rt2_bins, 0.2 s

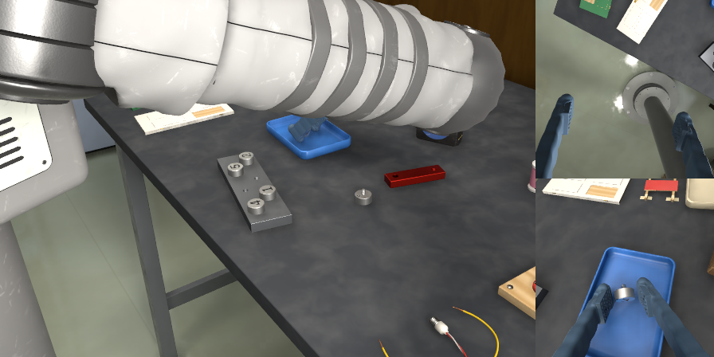R 620 26 825, -2 68 -73, 100 3 0, 31. L 371 309 1114, 0 0 -100, 0 -100 0, 124. Camera -122 -567 1288, 63 59 -51, 66 -75 -6

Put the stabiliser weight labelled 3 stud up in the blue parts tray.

0 127 129 129 111 127 128 190 128 128 128 128 128 128 0
